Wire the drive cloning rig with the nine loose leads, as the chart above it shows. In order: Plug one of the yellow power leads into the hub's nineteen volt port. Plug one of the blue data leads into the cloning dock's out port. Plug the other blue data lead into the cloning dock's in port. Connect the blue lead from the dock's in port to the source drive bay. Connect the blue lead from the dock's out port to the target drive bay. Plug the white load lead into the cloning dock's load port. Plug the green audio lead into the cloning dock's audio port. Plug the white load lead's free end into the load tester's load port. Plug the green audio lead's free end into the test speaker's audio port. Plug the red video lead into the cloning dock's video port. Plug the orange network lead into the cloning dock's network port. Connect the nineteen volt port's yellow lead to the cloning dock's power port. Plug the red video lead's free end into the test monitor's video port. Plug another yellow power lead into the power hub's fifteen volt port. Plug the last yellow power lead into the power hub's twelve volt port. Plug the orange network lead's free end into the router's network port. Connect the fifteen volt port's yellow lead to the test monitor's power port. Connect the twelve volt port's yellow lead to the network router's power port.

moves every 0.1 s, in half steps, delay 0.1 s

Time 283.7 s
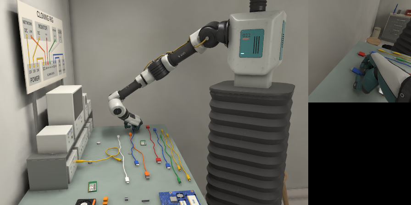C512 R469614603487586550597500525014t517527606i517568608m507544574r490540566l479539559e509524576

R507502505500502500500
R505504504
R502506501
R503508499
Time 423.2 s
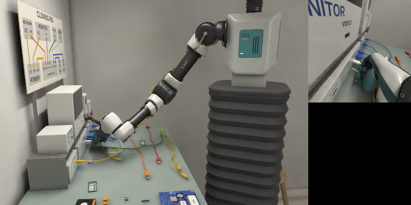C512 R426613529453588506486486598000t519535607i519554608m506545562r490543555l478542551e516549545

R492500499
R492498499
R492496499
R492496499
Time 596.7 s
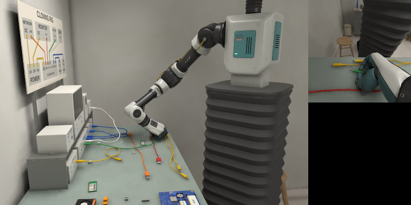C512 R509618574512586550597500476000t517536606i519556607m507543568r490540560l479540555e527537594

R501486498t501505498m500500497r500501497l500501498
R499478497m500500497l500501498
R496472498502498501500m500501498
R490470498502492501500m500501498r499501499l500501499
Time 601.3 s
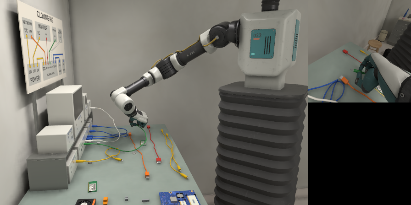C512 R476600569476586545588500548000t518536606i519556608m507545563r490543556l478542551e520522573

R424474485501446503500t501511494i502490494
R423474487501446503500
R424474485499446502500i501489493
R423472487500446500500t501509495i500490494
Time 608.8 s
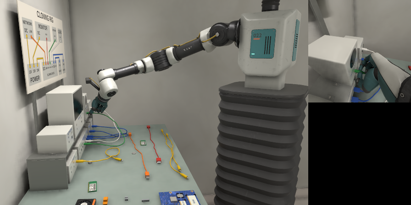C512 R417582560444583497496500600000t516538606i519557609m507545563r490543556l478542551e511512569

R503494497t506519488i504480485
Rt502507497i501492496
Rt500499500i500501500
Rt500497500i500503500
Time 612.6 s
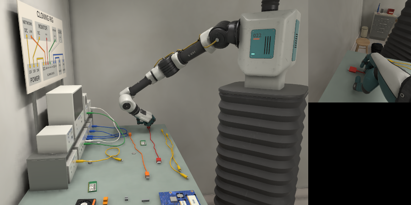C512 R489610606500586551600499500017t517524607i517569608m507543574r490540566l478539559e523521578

R504498500
hold
hold
hold
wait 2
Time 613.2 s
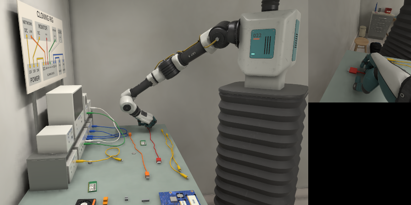C512 R490612607501586551600500498017t517524607i517569608m507543574r490540566l478539559e523522577

hold
hold
R502494496
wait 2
R508500506502504501500
R513508516
R514514519500506500500
R511514516
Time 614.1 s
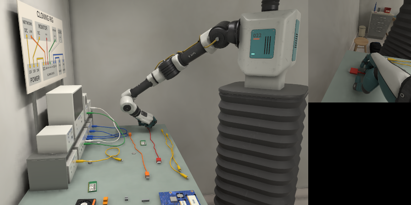C512 R491613608502586552600500496017t517524607i517569608m507543574r490540566l478539559e523523576

R507514509
R507514505502500501500
hold
hold
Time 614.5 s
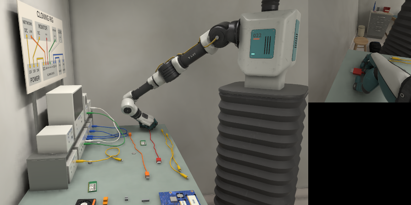C512 R492617611503586551600500495017t517524607i517569608m507543574r490540566l478539559e522527572

R503494497
Rt500505500i500494500
hold
Ri500494500
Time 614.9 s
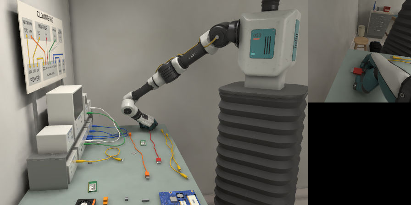C512 R492618611503586552600500495014t517526607i517566608m507543574r490540566l478539559e522527572

Ri501494500
Rt500502500i501494500
Rt500501500i500499500
Rt500501499i501497498
Rt500505497i501494496m500500497r500500497l501501498
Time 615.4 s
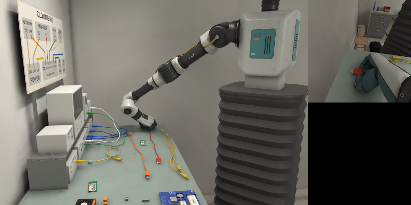C512 R492618611503586552600500495008t518529607i518561609m507543574r490540566l478539559e522527572

hold
Rt500501499i500496498m500500497r500500497l501501497
Rm500500497r500500497
Rm500500497l500500498
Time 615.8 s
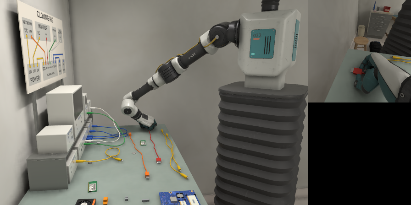C512 R492618611503586552600500495007t518530606i518561608m507543571r490540563l479540557e522527572

Rt500504499i501494498m500500497r500500497l500500498
hold
Rm500500497r500501497l500501498
R503492497t500504498i501493497m500500497l500501498
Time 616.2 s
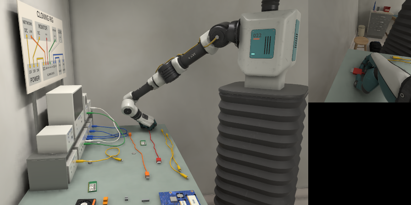C512 R492618611503586552600500495007t518530607i518561608m507544567r490540560l479540554e522527572

R503484497t500506497i501492496l500501498
R503474497i502491496m500501498r499501499l500501498
R501466492500498500500r499501499
R501462487499494497500
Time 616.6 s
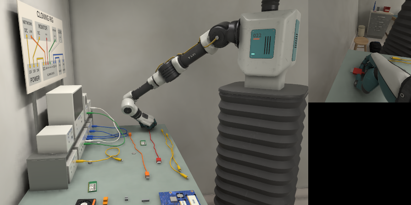C512 R492616611503586552600500495007t518530607i518561609m507544564r490541557l478541552e523526574

R498452475499488491500m500501499r500501499
R494440463501482487500
R491426450501474483500
R490416443502470479500t500508496i501490494r500501499
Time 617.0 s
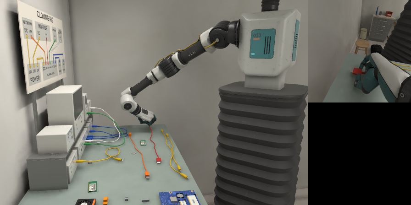C512 R491608607503586552600495502008t518530607i519561609m507545563r490542556l478542551e523519580

R488410441503468477500t501509495i502488493
R488410441505468478500t500511494i502487492
R491418446504470480500t501512493i503485491
R490428452505474483500t500514493i503484491
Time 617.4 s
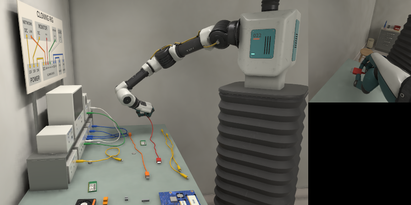C512 R489592596503584554595481523008t518530607i518561609m507545563r490543556l478542551e518506581

R493444465504480486500t501515492i504484490
R496458474504486491500
R501474487t500513493i501485491
R502486494501498498500t499508495i502490494
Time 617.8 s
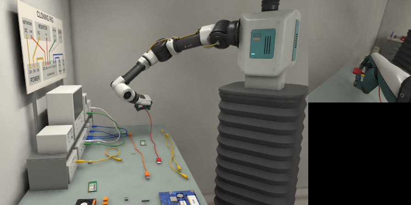C512 R487581589503582557589472536008t519530607i518561609m507545563r490543556l478542551e513499579

R503494499t499506496i502492496
hold
hold
hold
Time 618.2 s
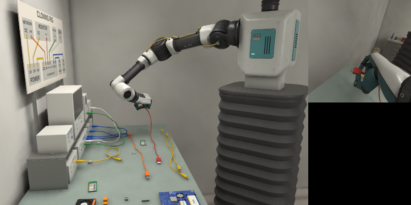C512 R487580588503582557588471537008t519531607i518561609m507545563r490543556l478542551e513498578

hold
hold
R504496500
hold
hold
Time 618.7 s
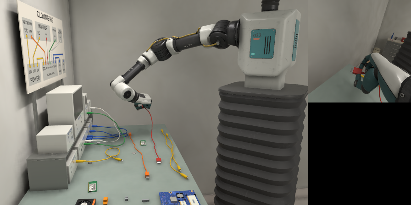C512 R487580589503582557588471537008t518531607i519561609m507545563r490543556l478542551e513498578

R503494499
hold
hold
B500500503
B498498513
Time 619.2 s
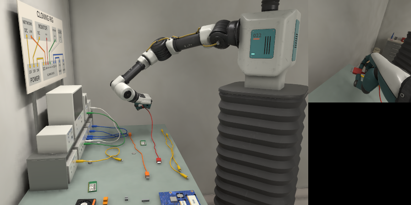C512 R487580589503582557588471537008t518531607i519561609m507545563r490543556l478542551e513498578

B496495527
B494492541
B493490554
B492489563
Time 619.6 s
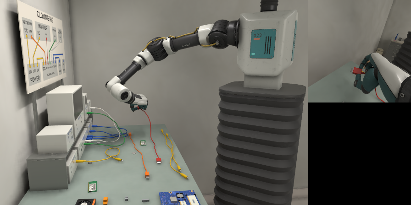C512 R479580579498582557584471545008t518531607i519561609m507545563r490543556l478542551e507498573

B491488571
B490487575
B490486577
B490486574
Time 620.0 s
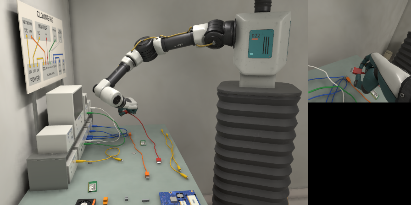C512 R465580555486582555573471562008t518531607i519561609m507545563r490543556l478542551e494498556

B491487570
B492489562
B493491552
B495493539
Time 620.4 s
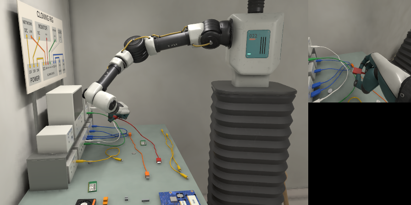C512 R455580531476582552560471574008t518531607i519561609m507545563r490543556l478542551e484498536

B497496525
B498498511
hold
hold
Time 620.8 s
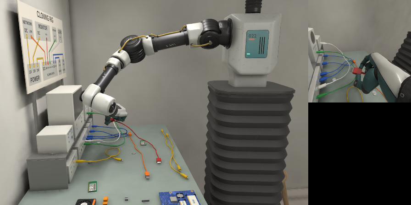C512 R453580523472582550555471578008t518531607i519561609m507545563r490543556l478542551e481498527

hold
hold
hold
R500504500497492501500
R496516500494484504500
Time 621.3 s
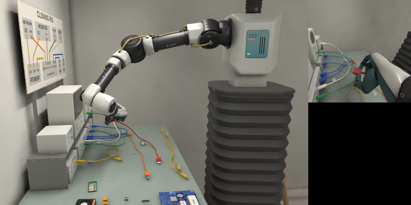C512 R453580523472582550555471578008t518531607i519561609m507545563r490543556l478542551e481498528

R490530502491472507500
R488540502488464508500
R484548502484458506500
R482552501482456506500t500507496i501490494
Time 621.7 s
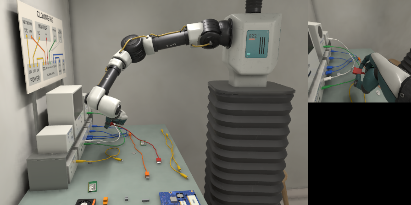C512 R451586523462583540542477588008t518531607i519561609m507545563r490543556l478542551e481497528

R478556501481454505500t500509495i501488493
R478554499481454505500t500511494i502487492
R472552499483460504500t501512493i503485491
R468546497486468503500t501514493i504484491
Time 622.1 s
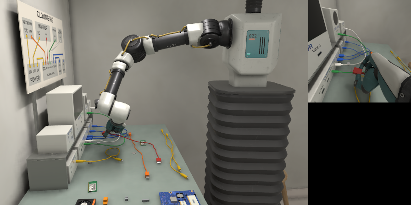C512 R446598522451585516515490598008t518531607i518561609m507545563r490543556l478542551e481498531

R460538496491478501500t501514492i504483490
R457530494494486499500
R455524494
R455520494
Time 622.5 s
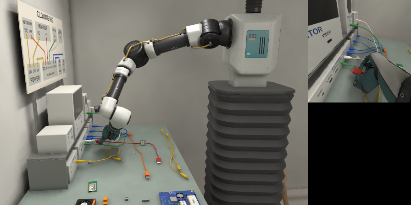C512 R438606521449586502498497600008t519530607i518561609m507545563r490543556l478542551e484505536

R459516493
R467512495499498502500
R482506497
R494500498t499510494i503487493
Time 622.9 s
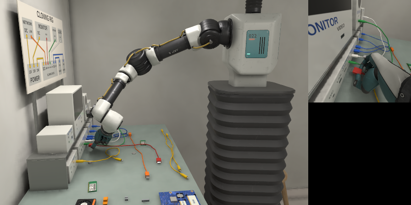C512 R430611520449586501497497600008t519530607i518561609m507545563r490543556l478542551e486513537

Rt499507496i502490495
hold
hold
hold
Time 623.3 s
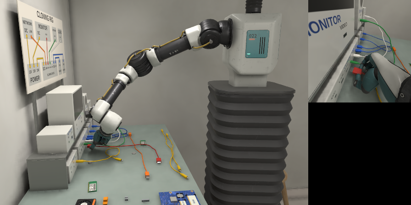C512 R429611520448586500496498600008t519530607i518561609m507545563r490543556l478542551e487514537

hold
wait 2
R502496496
hold
hold
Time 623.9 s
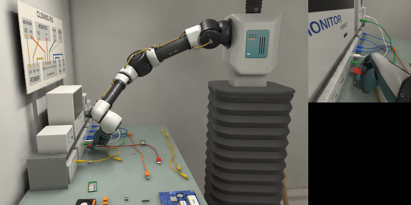C512 R429611520448586500496498600008t519530607i518561609m507545563r490543556l478542551e487514537

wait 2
R499496497500498500500
R495496496501496498500
R493496495503494499500
R491496496502494501500
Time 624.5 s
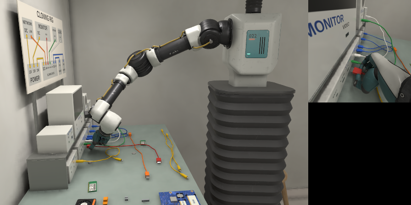C512 R428611519449586499495498600008t519530607i518561609m507545563r490543556l478542551e487514536

R493496497
R493494497500496500500
R494496498
R497498501
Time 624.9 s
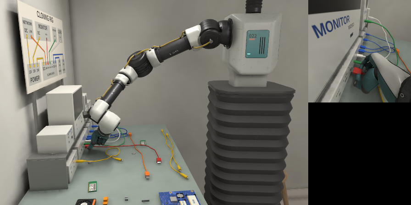C512 R426611519449586499492497600008t519530607i518561609m507545563r490543556l478542551e487515536

R499500502
R501502503
Rt499508496i502489495
R499502502t499510495i502488494
